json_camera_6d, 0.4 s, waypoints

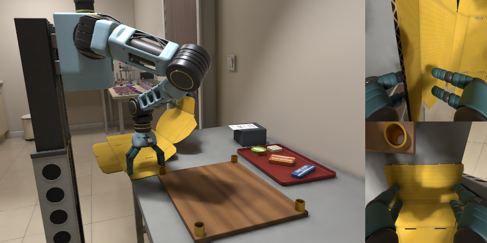R -131 160 989, 4 97 24, -92 13 -37, 102, tips 19 -58 131, 19 60 130, -19 58 131, -19 -58 131. L -14 -61 1265, 1 97 23, -92 10 -38, 22, tips 19 16 109, 19 -22 110, -19 -22 110, -19 17 109. Base. Camera 401, -4 -97 -24
{"right": {"position": [-0.131, 0.160, 0.989], "rotation": [0.391, 0.211, -0.896, -0.920, 0.127, -0.372], "gripper": 0.102, "thumb": [0.019, -0.058, 0.131], "index": [0.019, 0.060, 0.130], "middle": [-0.019, 0.058, 0.131], "ring": [-0.019, -0.058, 0.131]}, "left": {"position": [-0.014, -0.061, 1.265], "rotation": [0.391, 0.206, -0.897, -0.920, 0.098, -0.379], "gripper": 0.022, "thumb": [0.019, 0.016, 0.109], "index": [0.019, -0.022, 0.110], "middle": [-0.019, -0.022, 0.110], "ring": [-0.019, 0.017, 0.109]}, "base": [0.000, 0.000, 0.000]}

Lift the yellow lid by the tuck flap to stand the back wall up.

{"right": {"position": [-0.131, 0.168, 0.990], "rotation": [0.386, 0.209, -0.899, -0.922, 0.122, -0.367], "gripper": 0.086, "thumb": [0.019, -0.056, 0.132], "index": [0.019, 0.058, 0.131], "middle": [-0.019, 0.057, 0.132], "ring": [-0.019, -0.057, 0.131]}, "left": {"position": [-0.064, -0.095, 1.235], "rotation": [0.391, 0.202, -0.898, -0.917, 0.173, -0.360], "gripper": 0.013, "thumb": [0.019, 0.008, 0.109], "index": [0.019, -0.021, 0.109], "middle": [-0.019, -0.022, 0.110], "ring": [-0.019, 0.009, 0.109]}, "base": [0.000, 0.000, 0.000]}
